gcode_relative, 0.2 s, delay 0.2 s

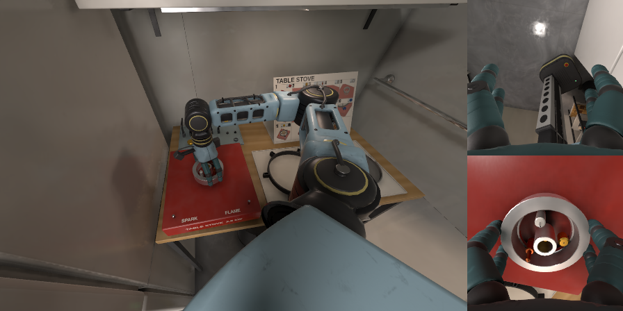R 397 -268 945, 0 0 -100, 95 -33 0, 100, tips 19 -58 131, 19 58 131, -19 59 131, -19 -58 132. L 156 459 1133, -5 7 -100, 83 -55 -8, 112, tips 19 66 131, 19 -66 131, -19 -66 131, -19 66 131. Base. Head -50 47. Camera 102 -60 1394, 44 -52 -74, -76 -64 0

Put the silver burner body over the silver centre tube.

T1 G91 G1 X0.0 Y0.0 Z0.0 A0.0 B0.0 C0.0 S111.7
T1 M100 (thumb) 0.0 -2.7 -0.1
T1 M100 (index) 0.0 2.6 -0.2
T1 M100 (middle) 0.0 2.1 -0.2
T1 M100 (ring) 0.0 -2.1 -0.1
